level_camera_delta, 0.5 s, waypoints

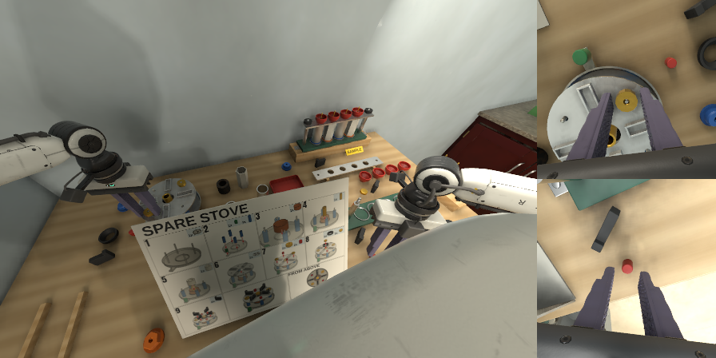R 303 501 174, -4 98 -21, 98 0 -22, 32. L -359 464 281, 0 100 0, -100 0 -10, 36. Base. Head -24 49. Camera 1368, 0 75 66, 100 0 0

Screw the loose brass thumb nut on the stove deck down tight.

L500500500500377500500 B500500500
